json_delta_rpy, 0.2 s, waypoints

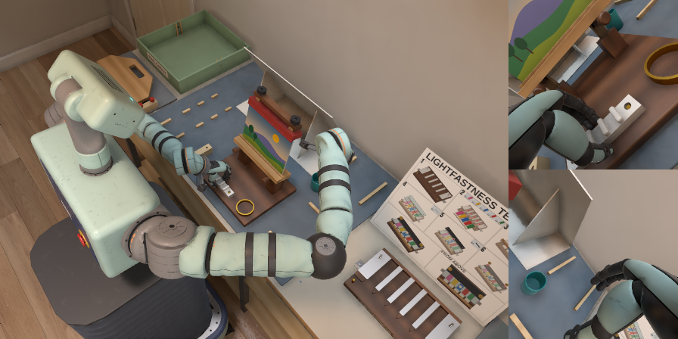R 580 -227 226, -8 -3 -100, 98 16 -8, 67, tips 12 -1 105, 18 79 105, 3 79 105. L 358 48 41, 1 -3 -100, -100 1 -1, 29, tips 13 -19 104, 18 -60 105, 3 -61 105. Base. Camera -46 -626 1192, 37 45 -81, 78 -62 1

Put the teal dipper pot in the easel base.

{"right": {"position": {"x": 21.6, "y": 59.5, "z": -100.0}, "rotation": {"roll": 1.4, "pitch": -3.0, "yaw": 15.0}, "grip": 0.82, "thumb": {"thumb_x": 0.1, "thumb_y": 0.0, "thumb_z": 0.0}, "index": {"index_x": 0.0, "index_y": -0.1, "index_z": 0.4}, "middle": {"middle_x": 0.0, "middle_y": 0.2, "middle_z": 0.0}}, "left": {"position": {"x": 4.6, "y": 21.9, "z": 40.0}, "grip": 0.47, "thumb": {"thumb_x": 0.0, "thumb_y": 4.9, "thumb_z": 0.0}, "index": {"index_x": 0.0, "index_y": -3.3, "index_z": -0.1}, "middle": {"middle_x": 0.0, "middle_y": -3.0, "middle_z": 0.0}}, "base": {"forward": 0.0, "left": 0.2, "turn_left": 0.0}}
